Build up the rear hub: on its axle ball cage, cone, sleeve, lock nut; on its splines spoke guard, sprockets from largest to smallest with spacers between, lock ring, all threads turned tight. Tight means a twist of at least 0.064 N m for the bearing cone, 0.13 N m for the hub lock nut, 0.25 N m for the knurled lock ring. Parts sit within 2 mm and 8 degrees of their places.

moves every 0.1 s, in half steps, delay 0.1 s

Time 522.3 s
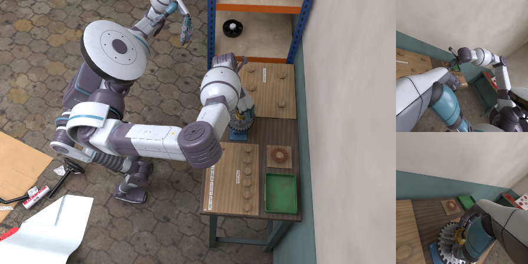C562 R538848459499600499561500420053t522521653i534594655m509595655e494760375 L461797530448531421415480548119t521514652i530370654m506370654e428878623

R500500498502396498500
R502502496502396498500e452558380
R500498498502396498500
R498496500504402498500e446546407
R500498500504410500500
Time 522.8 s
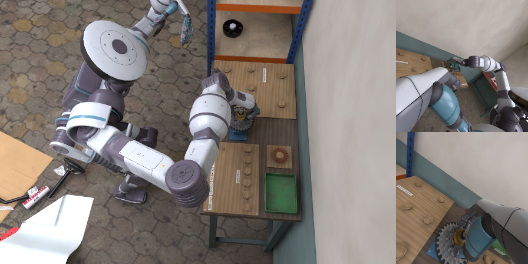C562 R537847460500600498599501512050t522523653i534593655m509593655e481774344 L461797530448531421415480548119t521514652i530370654m506370654e428878623

R502500498504418500500
R502500498504424500500e475544455
R502500498504428500500
R502498500504430500500
R502500500502432500500e507546491
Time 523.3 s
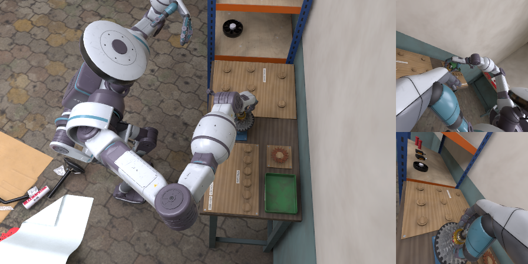C562 R537847460500600499571501571050t522523653i534593655m509593655e476783335 L461797530448531421415480548119t521514652i530370654m506370654e428878623

R502500500502432500500
R500500500502430502500e523552509 Le498500500
R500502498500424502500
R500500500500418502500e542550533
R500502502500410502500
